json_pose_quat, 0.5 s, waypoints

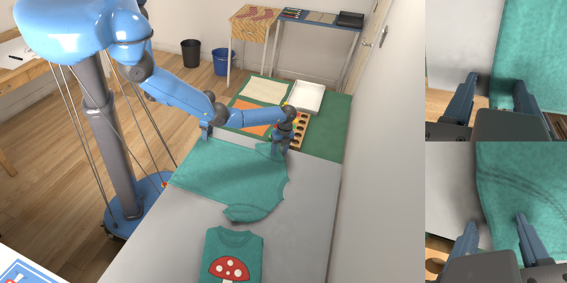R 664 -192 16, 0 0 -100, -100 4 0, 51. L 348 -11 15, 0 0 -100, -59 -81 0, 50. Base. Camera 149 -1053 958, 16 71 -68, 98 -21 1
{"right": {"position": [0.664, -0.192, 0.016], "rotation": [0.001, -0.691, 0.723, -0.001], "gripper": 0.051}, "left": {"position": [0.348, -0.011, 0.015], "rotation": [0.000, -0.951, 0.308, 0.001], "gripper": 0.050}, "base": [0.000, 0.000, 0.000]}

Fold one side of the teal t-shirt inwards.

{"right": {"position": [0.664, -0.192, 0.013], "gripper": 0.044}, "left": {"position": [0.348, -0.011, 0.012], "rotation": [0.003, -0.951, 0.308, 0.001], "gripper": 0.044}}
